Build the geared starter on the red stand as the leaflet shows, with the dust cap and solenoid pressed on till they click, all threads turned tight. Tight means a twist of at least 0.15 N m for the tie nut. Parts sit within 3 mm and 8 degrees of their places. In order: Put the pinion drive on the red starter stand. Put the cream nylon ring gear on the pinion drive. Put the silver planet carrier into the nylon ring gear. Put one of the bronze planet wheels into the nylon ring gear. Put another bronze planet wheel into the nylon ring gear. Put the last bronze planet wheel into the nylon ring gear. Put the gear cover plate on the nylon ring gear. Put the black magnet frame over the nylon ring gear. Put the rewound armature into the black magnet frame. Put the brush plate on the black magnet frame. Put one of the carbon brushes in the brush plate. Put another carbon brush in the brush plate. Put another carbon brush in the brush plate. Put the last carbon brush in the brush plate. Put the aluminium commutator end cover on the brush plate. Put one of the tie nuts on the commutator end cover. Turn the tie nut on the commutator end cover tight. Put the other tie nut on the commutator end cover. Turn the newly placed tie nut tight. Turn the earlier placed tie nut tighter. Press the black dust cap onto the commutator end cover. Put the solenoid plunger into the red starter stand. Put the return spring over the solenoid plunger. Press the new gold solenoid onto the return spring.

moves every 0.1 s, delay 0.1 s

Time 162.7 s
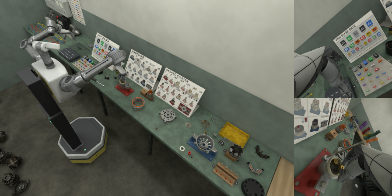C549 R441783550478594475574499432005t517536622i519565623m507549567r489547560e444686510 L297739654500600500431500427104t509510633i525388635m506387635r489387631e205733617

R500503498t501511495i501492497
R500504498
R500504499
R500503499t501509497i501492497
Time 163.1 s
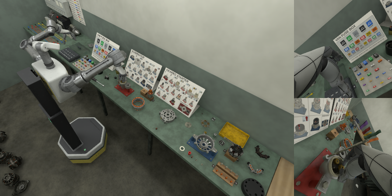C549 R441785550478594475574499432004t517537621i518566624m507549567r489547560e445687510 L297739654500600500431500427104t509510633i525388635m506387635r489387631e205733617

Rt500505499i501495498
Rt500503499m500500501
Rt500503499r500499501
R500500499t500503499
